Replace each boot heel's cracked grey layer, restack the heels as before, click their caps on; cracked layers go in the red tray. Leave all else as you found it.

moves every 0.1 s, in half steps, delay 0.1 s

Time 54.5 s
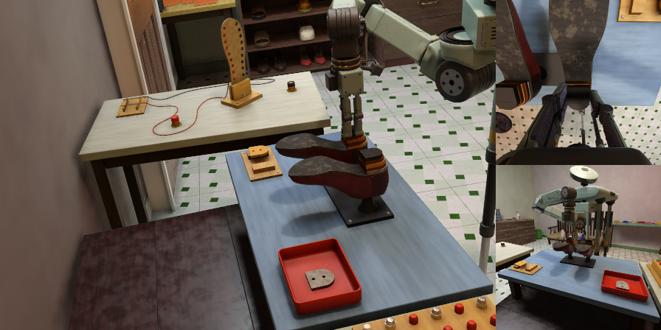C528 R544644552500600500484500599039e566597638

R501498501e506492500
hold
hold
hold
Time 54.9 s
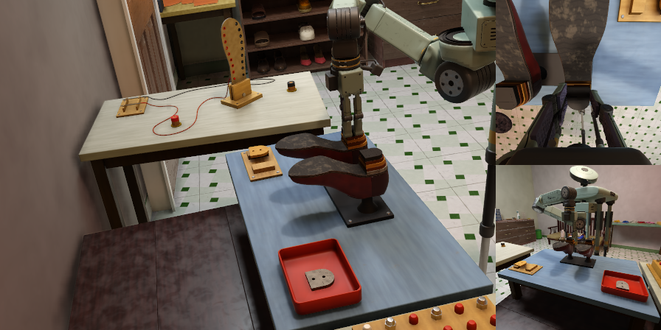C528 R544644552500600500484500599039e567596638

R500500500
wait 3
R500500500500500500510
hold
hold
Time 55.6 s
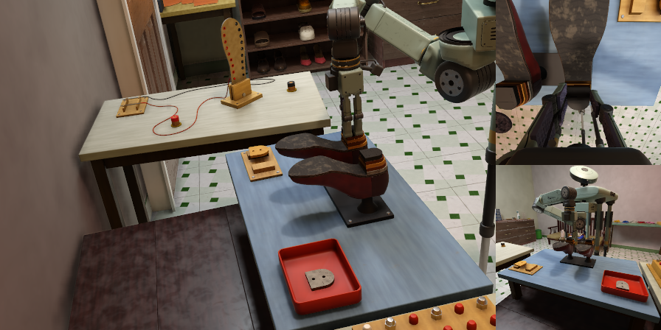C528 R544644552500600500484500599043e567596638

hold
R500496500
R500488500
R504478487500500500504
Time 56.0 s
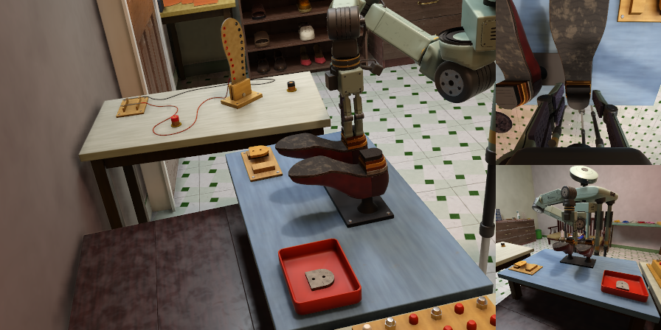C528 R544644552500600500484500599049e567596638

R508470459e470488464
R511470429e442494439
R513482403e427494416
R514496396e426500407
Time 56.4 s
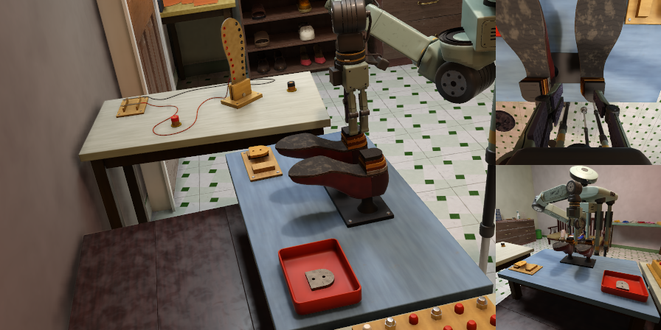C528 R546638541500600500484500599053e561594631

R515504405e441498413
R513508425
R508508447
R504508469e480512471
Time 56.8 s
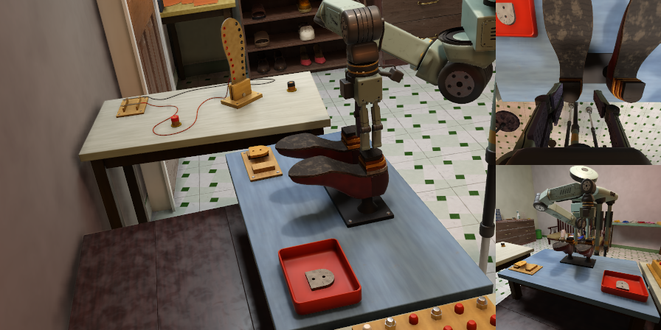C528 R549639522500600501484499599053e548592611

R502506486e485518486
hold
R500500500
hold
hold
